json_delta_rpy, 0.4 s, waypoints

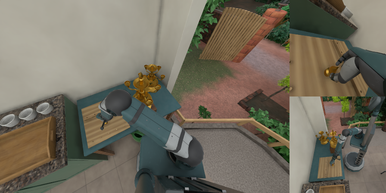R 293 551 69, 0 0 -100, 41 91 0, 18, tips 15 23 124, 15 70 125, 6 43 73. Base. Head 3 56. Camera 11 177 895, 56 3 -83, 5 -100 0

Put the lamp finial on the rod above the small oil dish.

{"arm": {"position": {"x": 0.2, "y": -0.3, "z": -12.3}, "rotation": {"roll": 0.1, "pitch": -0.1, "yaw": 0.0}, "grip": 0.21, "thumb": {"thumb_x": 0.1, "thumb_y": -1.8, "thumb_z": 0.9}, "index": {"index_x": 0.0, "index_y": 1.7, "index_z": 0.9}, "middle": {"middle_x": 0.3, "middle_y": 0.1, "middle_z": 0.8}}, "base": {"forward": 0.1, "left": 0.0, "turn_left": 0.0}}
